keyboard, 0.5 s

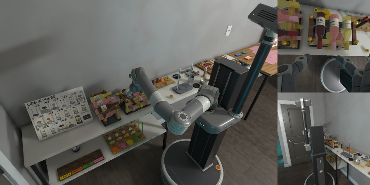R -32 853 1069, -8 90 43, 86 -15 49, 69, tips 0 -47 176, 30 123 158, 0 45 178, -30 124 157. Base. Camera 1906, -1 62 79, 100 1 0

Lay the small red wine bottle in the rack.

esc
